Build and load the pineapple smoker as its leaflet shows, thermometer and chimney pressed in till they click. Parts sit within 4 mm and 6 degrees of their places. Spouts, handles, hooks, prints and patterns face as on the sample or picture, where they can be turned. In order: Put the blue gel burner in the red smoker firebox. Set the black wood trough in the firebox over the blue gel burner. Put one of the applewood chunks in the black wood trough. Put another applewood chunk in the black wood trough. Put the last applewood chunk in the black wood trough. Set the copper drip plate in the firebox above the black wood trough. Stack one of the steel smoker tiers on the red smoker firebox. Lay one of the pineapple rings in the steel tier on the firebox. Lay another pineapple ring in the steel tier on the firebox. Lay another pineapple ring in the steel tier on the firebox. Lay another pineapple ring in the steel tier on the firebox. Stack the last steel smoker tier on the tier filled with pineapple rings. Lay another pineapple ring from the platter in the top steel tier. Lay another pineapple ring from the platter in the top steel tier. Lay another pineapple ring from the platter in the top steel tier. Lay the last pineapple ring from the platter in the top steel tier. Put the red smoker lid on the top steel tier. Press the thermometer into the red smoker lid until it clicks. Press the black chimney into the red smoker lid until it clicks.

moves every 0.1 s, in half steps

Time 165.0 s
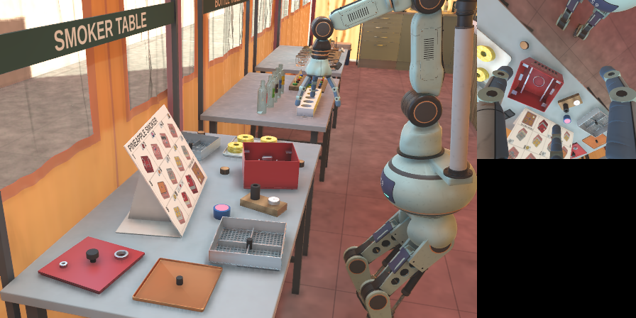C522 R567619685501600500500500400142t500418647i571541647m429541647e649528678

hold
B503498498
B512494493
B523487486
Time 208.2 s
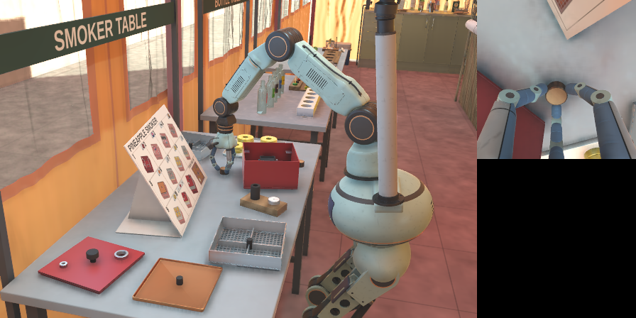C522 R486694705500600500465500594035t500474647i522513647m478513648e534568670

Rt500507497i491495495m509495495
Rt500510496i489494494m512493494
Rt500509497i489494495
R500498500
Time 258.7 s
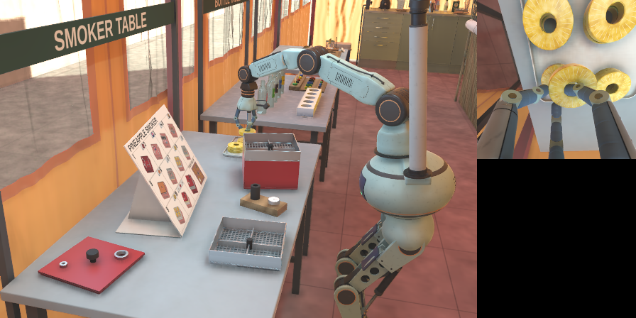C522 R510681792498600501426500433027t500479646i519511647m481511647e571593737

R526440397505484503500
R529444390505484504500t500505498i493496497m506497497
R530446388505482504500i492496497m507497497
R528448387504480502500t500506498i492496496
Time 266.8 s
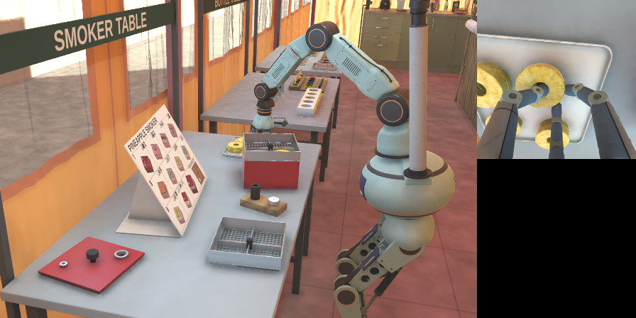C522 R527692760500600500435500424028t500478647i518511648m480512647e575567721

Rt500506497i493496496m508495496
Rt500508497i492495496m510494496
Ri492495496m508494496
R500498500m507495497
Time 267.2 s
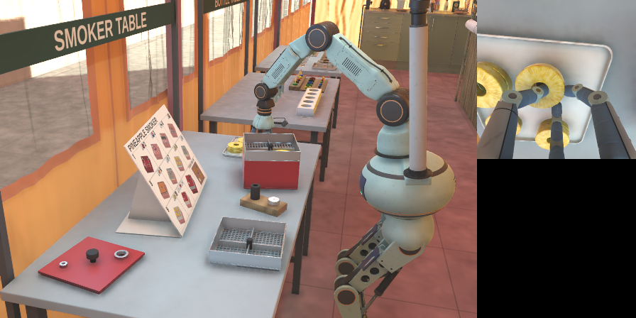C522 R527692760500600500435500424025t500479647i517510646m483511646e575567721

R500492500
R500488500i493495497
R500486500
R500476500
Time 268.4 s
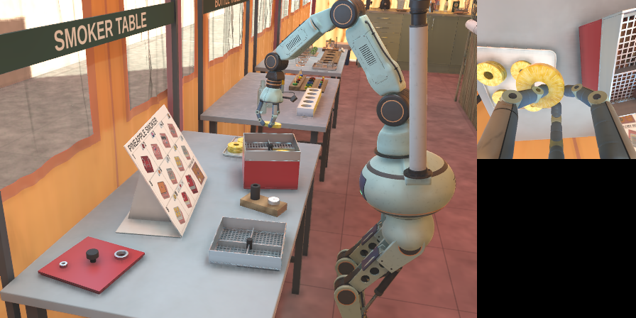C522 R531657739491599492434488426025t500478647i517510646m482510646e592544705

R516448408488504507500
R517474397488502507500
R517490392490502506500
R516500399492502507500
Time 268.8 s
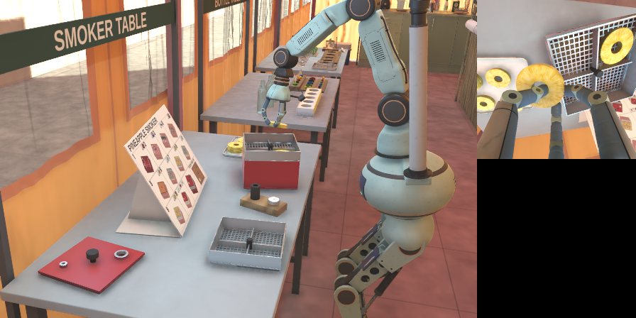C522 R534652717485598486433479429025t500478647i517510646m482510646e602536695

R514506411493500505500
R513510428494500504500
R509512444
R505508462497500501500
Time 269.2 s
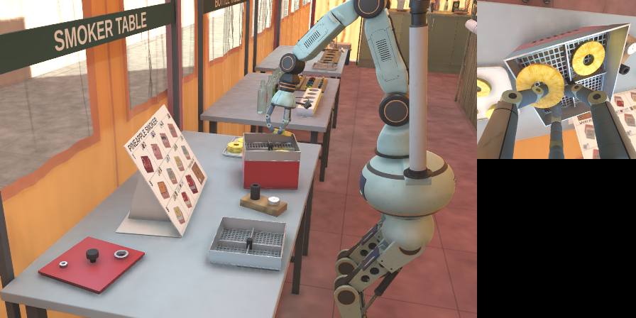C522 R537654702483597483433476430025t500478647i517510646m482510646e607534689

R503504479i495494497m505494497
R502502492
R501502498498500499500
R500500500
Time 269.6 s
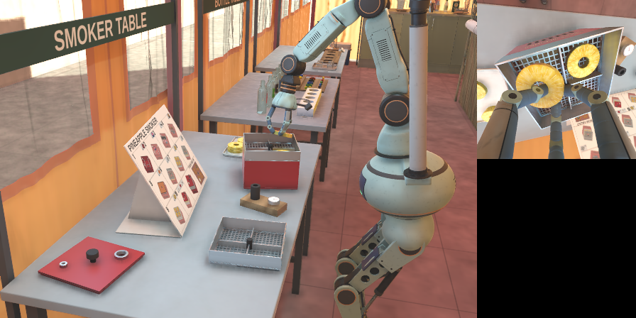C522 R537654700483597482433475430025t500478647i517509646m482509646e607534689

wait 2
R500500500
hold
Rt500509496i496494497m505495498
hold
R498508499503500499500
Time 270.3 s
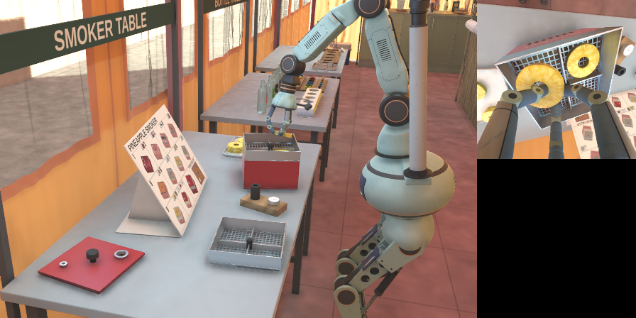C522 R537654700483597482433475430025t500478647i517509646m482510646e607534689

R497522496505500498500
R496532494508502497500
R497536496508502497500
R498534499505500498500
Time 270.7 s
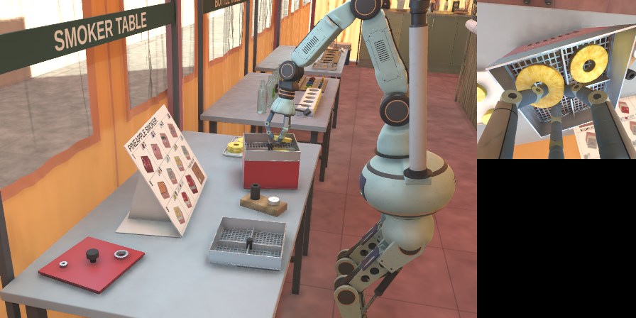C522 R536660700484598487432479430025t500478647i517509646m482510646e603535689

R500528500
R500518500
R500508500
R500504500
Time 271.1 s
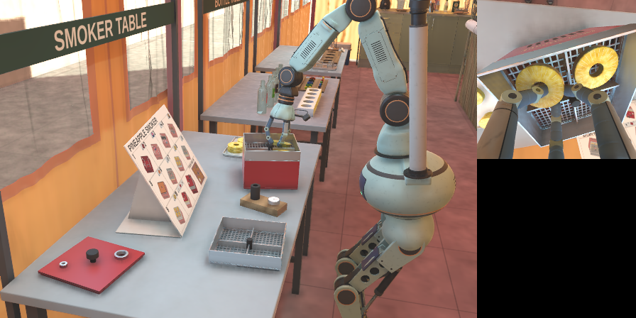C522 R536665700485598487432480429025t500478647i517509646m482510646e600537690

hold
hold
hold
Rt500504498i498497499m502497499
R500502500t500499500i499500500m501500500
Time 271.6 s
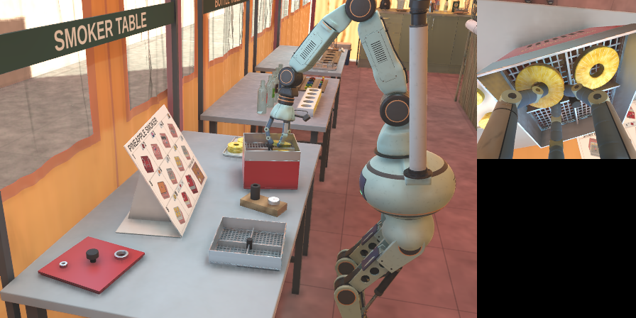C522 R536665700485598487432480429026t500478647i517510646m482510647e599537690

R500500500t500498500i502501500m498501500
R500496500t500497500i504502500m496502500
R500490500
R500482500
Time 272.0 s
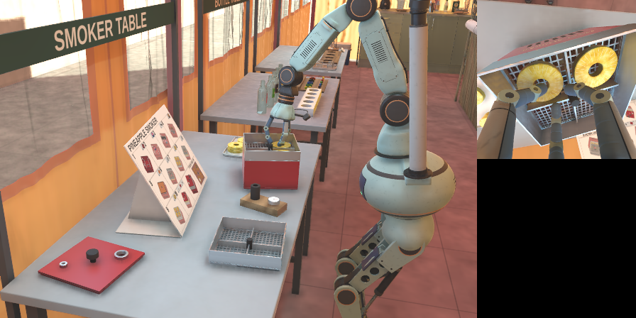C522 R536664700485598487432480429033t500474647i520511646m479512647e600537690

R500462500i502501500m499501500
R501446507501500498500m499501500
R503448544502502496500i501501500
R504464582503504495500
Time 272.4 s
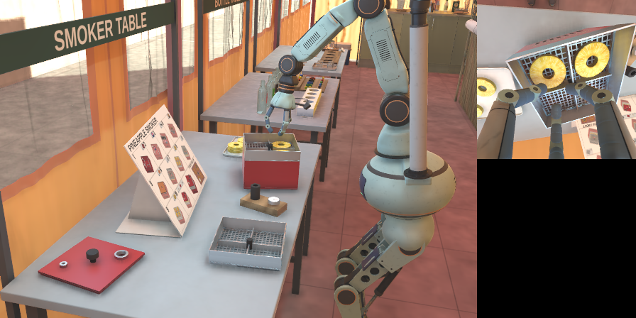C522 R537653706486598489431482430035t500474647i522512646m478513647e606534689

R502480610504504493500
R502498619506506492500
R504522620506506492500
R505544609507506490500
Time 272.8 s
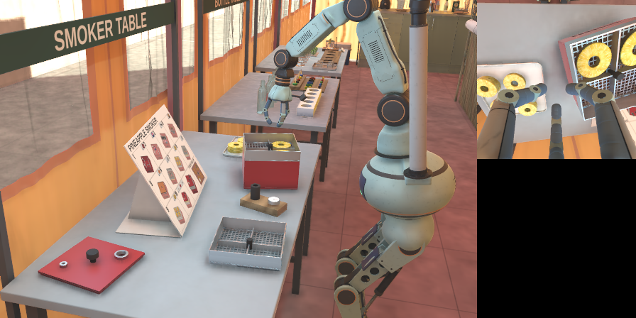C522 R538655731491599492428488432035t500474647i522513646m478513647e601537697

R504568597509506491500
R502586588509506491500
R503594581508506493500
R503590577507506495500
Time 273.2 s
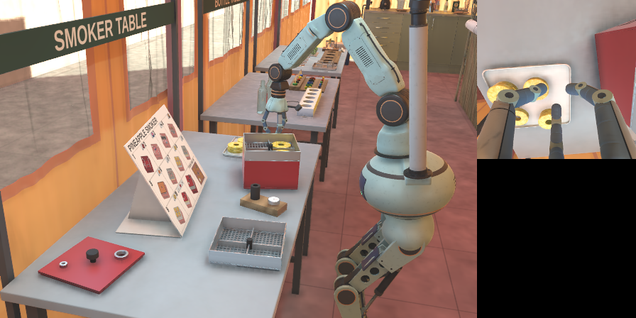C522 R538673750498600497424496435035t500474647i522513646m478513647e589548710

R503578566507504495500
R501568556506502496500
R501552543505502498500
R502538532
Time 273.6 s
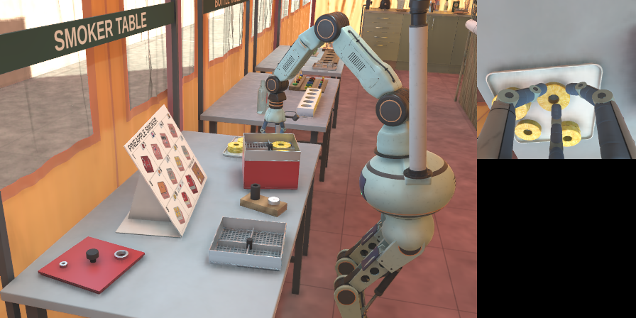C522 R539686761500600500423500436035t500474647i522513646m478513647e582559720

R500520518
hold
hold
hold
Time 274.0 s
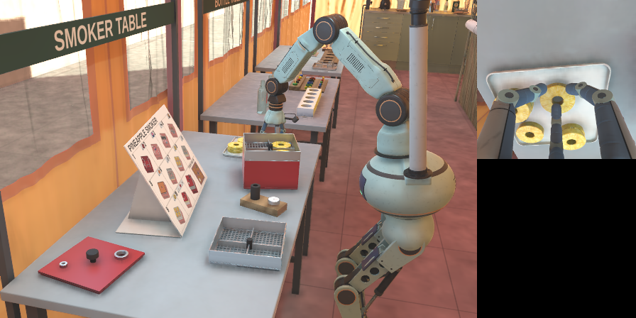C522 R539688763500600500423500436035t500474647i522513646m478513647e581561722

hold
R496518500t500499500i501501500m499501500
R494534499
R494536499
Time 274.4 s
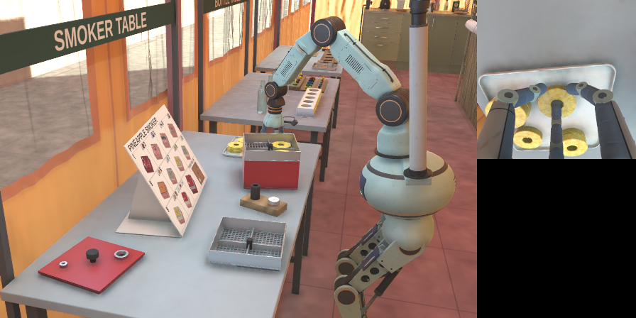C522 R538692763500600500423500436037t500473647i523513646m477513647e580563723

R496528498
R500520500
R500510500
hold
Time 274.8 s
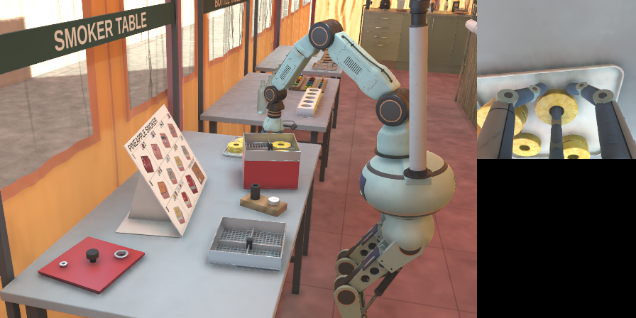C522 R538696763500600500423500436038t500473647i523513646m477513647e578566724

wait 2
Rt500505500i496498500m505497500
hold
Rt500505500i496498500m505497500
Rt500505500i496497500m505497500
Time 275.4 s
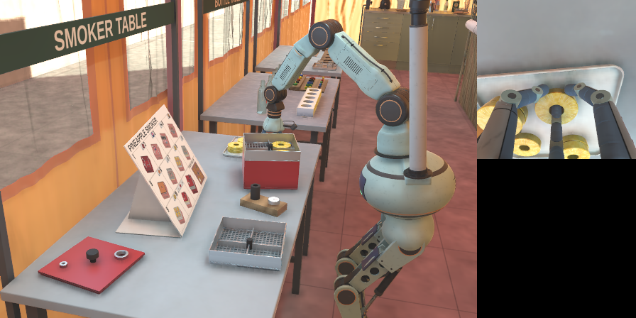C522 R538696763500600500423500436029t500478647i520512647m480511647e578566724

Rt500501500i496497500m501500500
Rt500502499i498499499m503498498
Rt500505497i495497497m508496496
Ri495498497m508495496
R500496500t500505498
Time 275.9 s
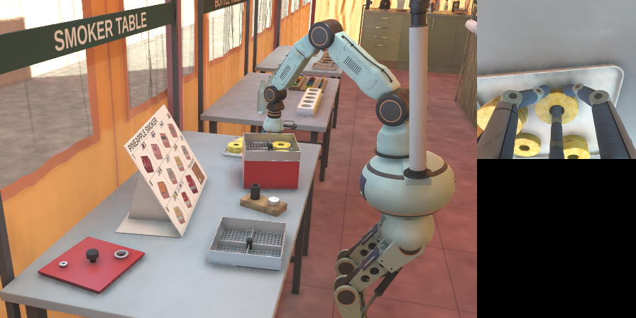C522 R538696763500600500423500436026t500480646i518510646m481511647e578566724

R500492500m507495497
R500484500
R500474500
R500462500
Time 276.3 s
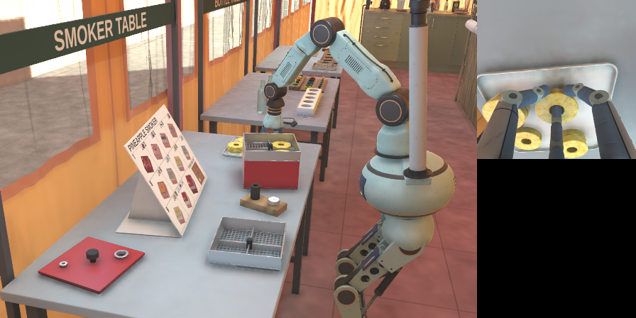C522 R538691763500600500423500436026t500480646i518510646m481511647e579564723

R501450498498500499500
R496436485496504498500
R491422464495510496500
R484412441495514493500t500505498i494498498m508494496
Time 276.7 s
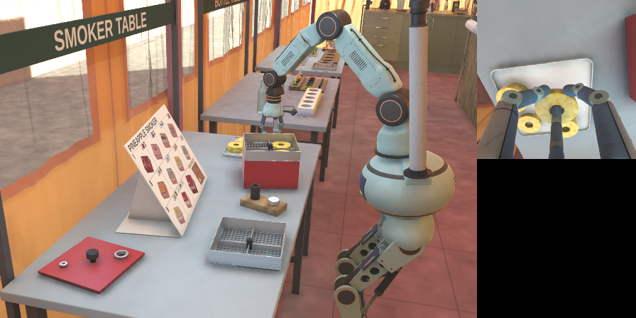C522 R537676757502600498420501440026t500480646i518510646m481511647e583556718

R480408428493516492500t500506498i493498497m509494496
R480408423493520492500i492498497
R480410423492522489500
R478424413490522488500
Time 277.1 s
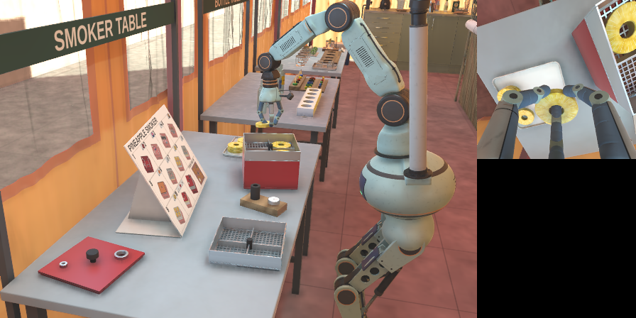C522 R532657741508599492412504452025t500480646i517511646m481511647e588547707

R472448402490522488500
R470472392492522489500
R469490389492520489500
R471500395494516490500
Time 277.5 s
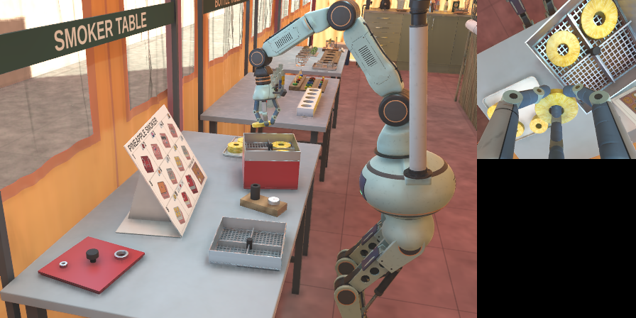C522 R526651717515598486406509466025t500480646i517511646m481511647e587545699

R474506407495514491500
R480510423496510494500
R483512438495506496500
R489510459496504498500
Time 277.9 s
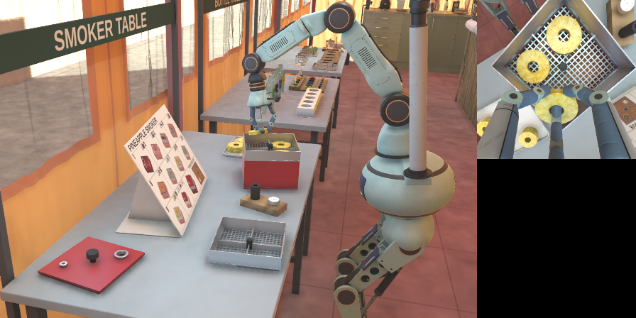C522 R522653702518597483405513472025t500480646i517511646m481511647e583547694

R494506479
R499502493
hold
hold
R500500500
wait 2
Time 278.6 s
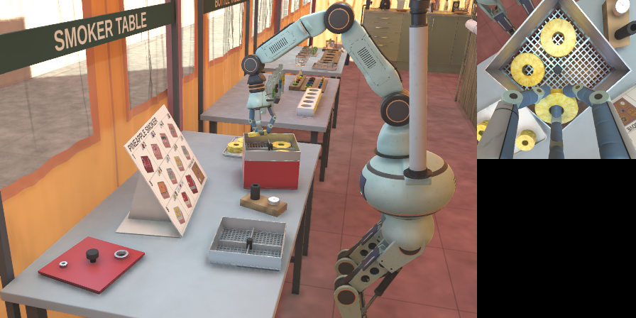C522 R522654700518597482405513472025t500480646i517511646m481511647e582547693

R496516498504500502500
R495530497507500504500
R497538496507498504500
R498538499505500503500
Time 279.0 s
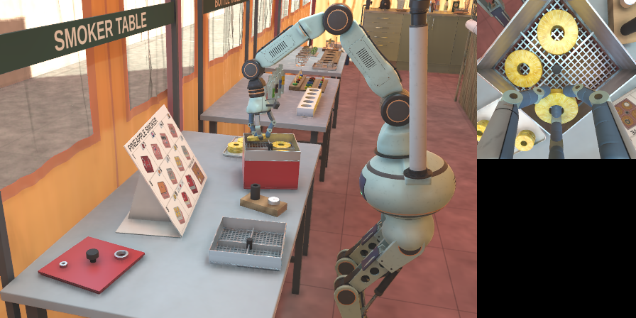C522 R521660700516598486405512472025t500480646i517511646m481511647e581549693

R500532500i494498498m510494495
R500524500
R500514500
hold
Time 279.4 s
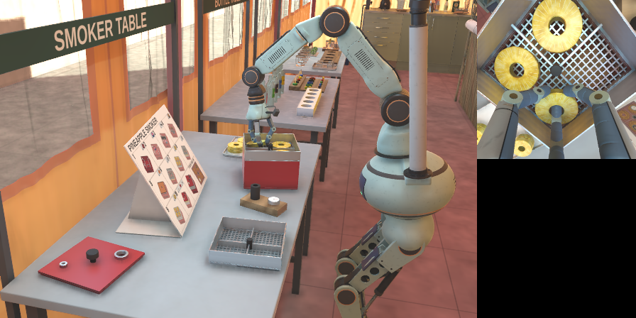C522 R521665700516598487405512473025t500480646i517511646m481511647e579550693

hold
hold
R500502500t500503499i497499499m505497498
Rt500499500i499500500m501500500
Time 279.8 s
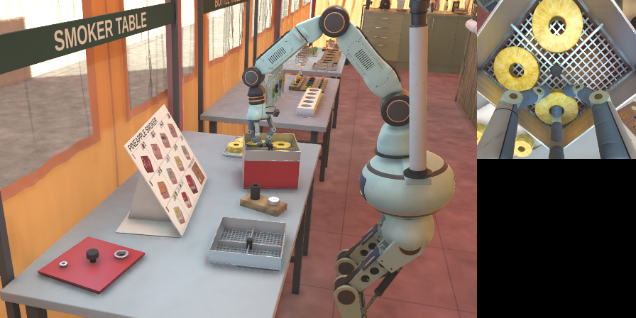C522 R521665700516598487404512473026t500480646i518511646m481511647e579550693

R500500500t500498500i502501500m498501500
R500496500t500496500i503502500m497502500
R500490500
R500482500
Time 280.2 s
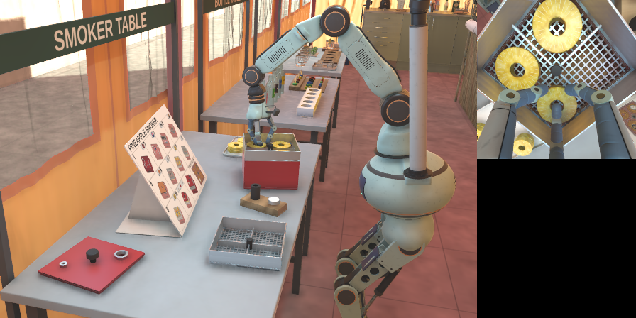C522 R521664700516598487404512473033t500476646i520512646m478513647e579550693

R500464500t500499500
R499450506t500499500i501500500
R492448534502504501500t500499500
R485456568504508502500i501500500
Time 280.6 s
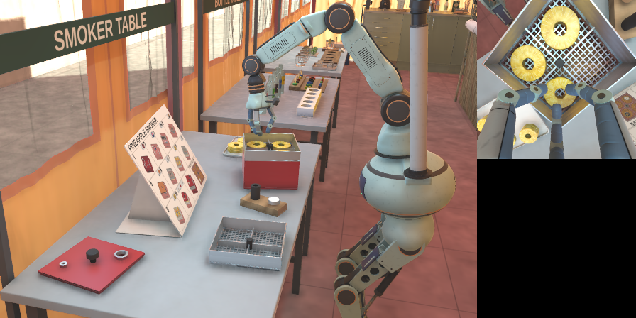C522 R520654705515598488404511475034t500475646i521513646m478513647e583547693

R478474596507512504500
R473494609509516504500
R473510614509520504500
R475522610509520504500
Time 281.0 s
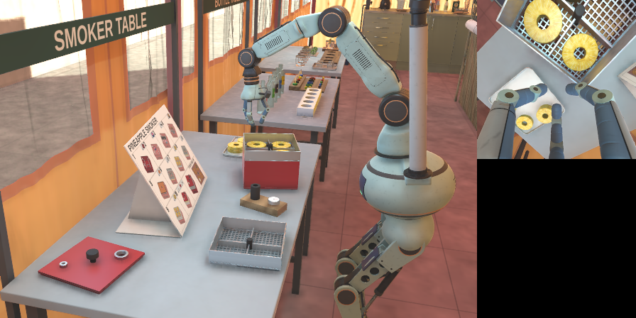C522 R515653728511599491401510488035t500475646i522513646m478513647e580551701

R477542602508520506500
R476562595510522507500
R477572593510522507500
R478572591509520509500
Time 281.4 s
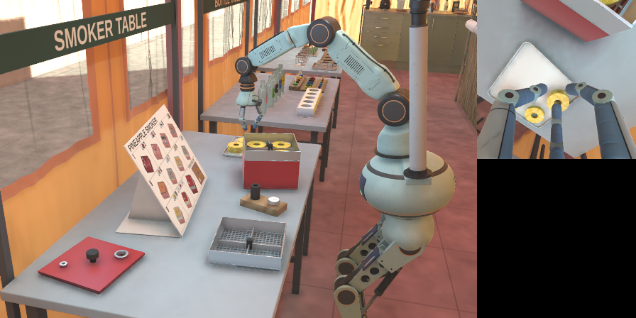C522 R509666749506600496400506504035t500475646i522513646m478513647e574562712

R479568588507518508500
R479566583507516508500
R483558572506514505500
R484548559505510504500
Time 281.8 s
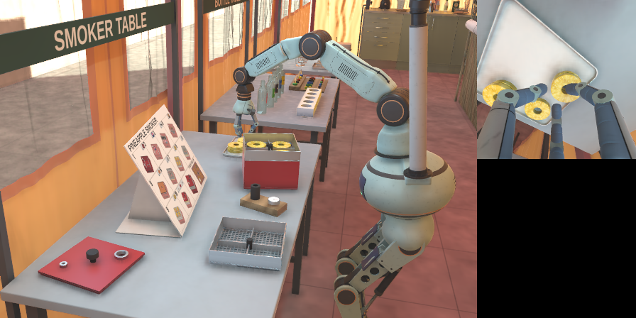C522 R506679766502600499401502515035t500475646i522513646m478513647e569575722

R488538548503506504500
R491528536
R495514520
R497506505
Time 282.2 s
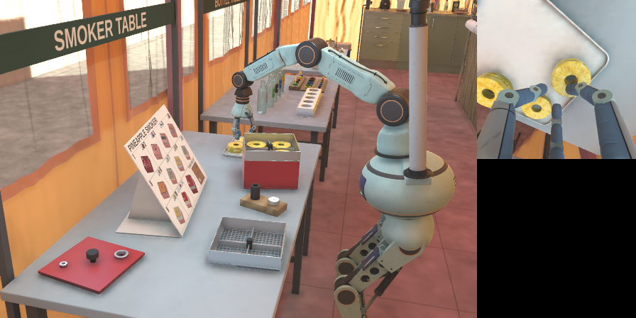C522 R504684773500600500401500517035t500475646i522513646m478513647e567583726

R498502499502500501500
hold
R500500500
hold
hold
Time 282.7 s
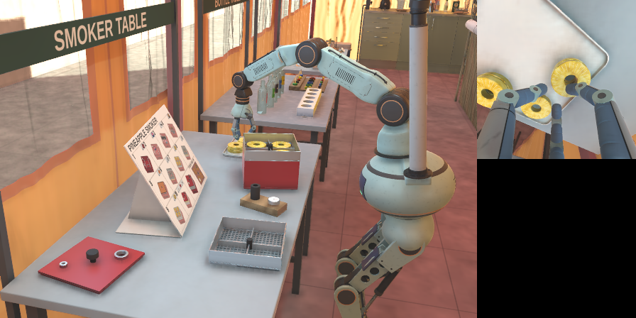C522 R504684773500600501401500517035t500475646i522513646m478513647e567583726

R498516499500502500500
R498534499
R498538499
R498530499
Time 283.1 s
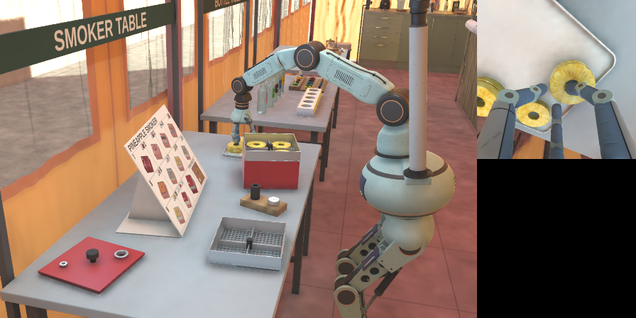C522 R503690773500600500402500518035t500475646i522513646m478513647e566586727

R501518498
R501508498
R500502500
hold
hold
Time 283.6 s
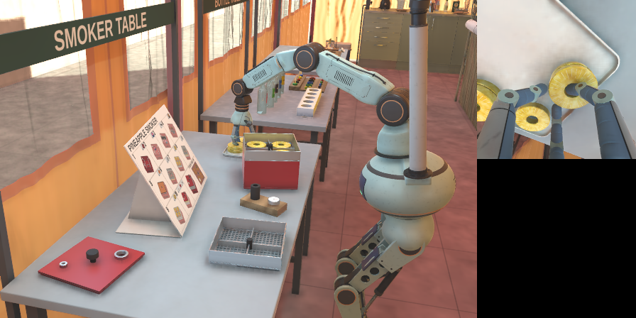C522 R503692772500600501402500518035t500475646i522513646m478513647e565588727

Rt500505500i496498500m505497499
hold
Rt500505500m505497500
Rt500505500i501500500m499500500
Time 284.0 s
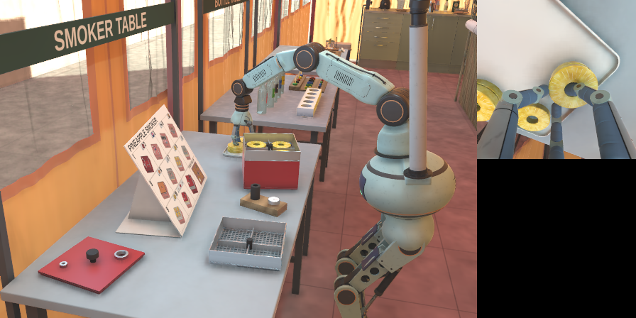C522 R503692772500600501402500518028t500479647i520511647m480511647e565588727

Rt500502499i497498499m503499499
Rt500504498i492496497m507496497
Rt500505497i490494496m510494496
R500496500m509495496
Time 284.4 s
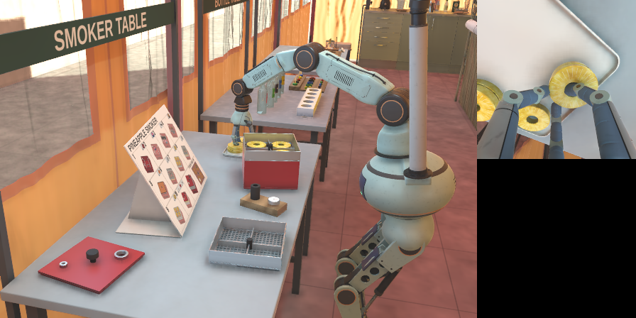C522 R503692772500600501402500518026t500480646i519511646m481510646e565588727

R500490500t500503499i494497498m506498498
R500488500
R501484498
R503472484i493497497
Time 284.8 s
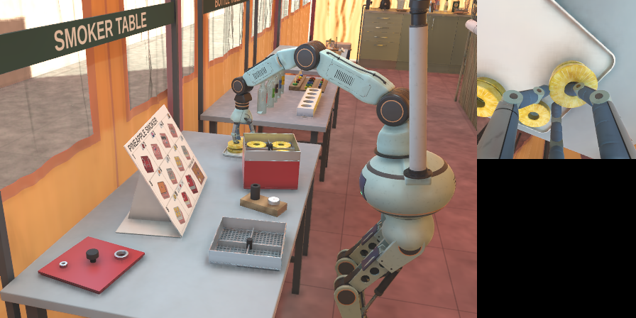C522 R504689772500600501402500518026t500480646i520511647m481511647e566586727

R508456466501502498500
R512436444502502496500
R514422425503502495500
R517414415505502494500t500504498i492496496m507497497
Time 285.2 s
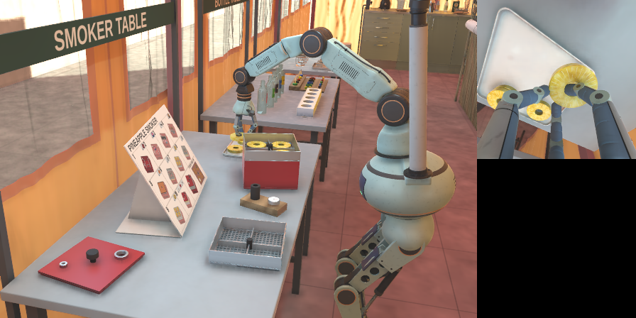C522 R506675759502600503402502520026t500480646i520511647m481511647e569572719

R517410410505504494500t500505498i491496496m508497496
R518408409506504492500
R519414407506504492500
R520432399506504492500
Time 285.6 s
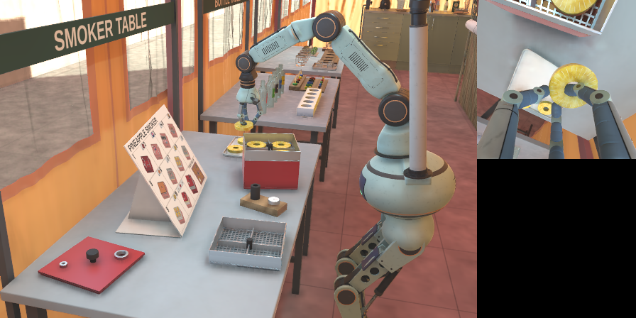C522 R511656739507599508403505523026t500480646i519511646m482510646e576556705

R520452390506504492500
R522476382506504492500
R524492374506504492500
R526498375504504491500
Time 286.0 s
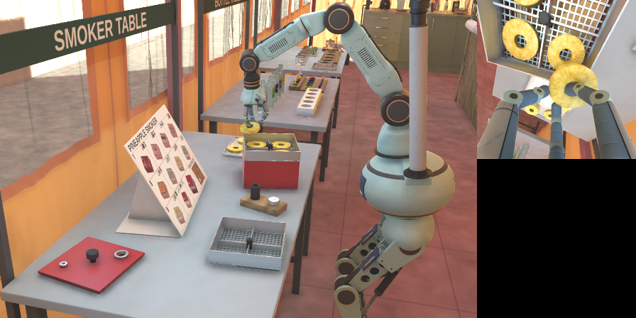C522 R516651713513598514404509526026t500480646i519511646m482510646e582548692

R526500379504504493500
R520504394503502495500
R519508407502502496500
R514510427502502496500
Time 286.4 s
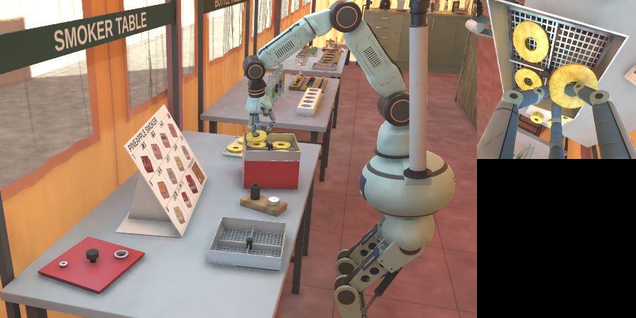C522 R521652691517597516405512528026t500480646i519511646m482510646e584545683

R511510445
R505508467t500504499m507498498
R503504486t500502499i493497497m505499498
hold
